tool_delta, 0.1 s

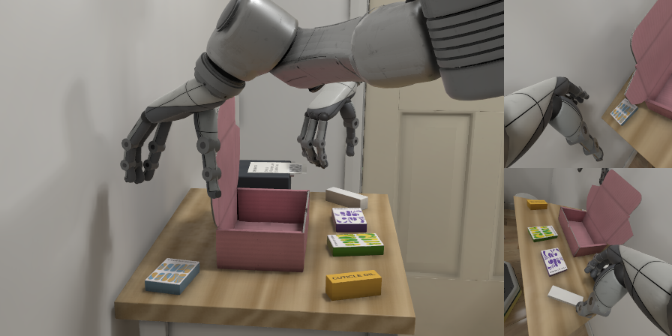R 164 346 1314, 13 99 -1, -82 11 -57, 62, tips 12 11 134, 25 90 136, 6 89 135, -11 89 131. L -98 266 885, -7 100 -4, 87 4 -48, 102, tips 9 8 134, 25 -110 136, 6 -110 135, -11 -111 131. Camera 449, 0 27 96, 100 0 0

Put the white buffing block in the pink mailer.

R524491532503503486496t500503500i500498500m500499500r500498500 L508492514502499519501t500500500i500500500m500500500r500500500
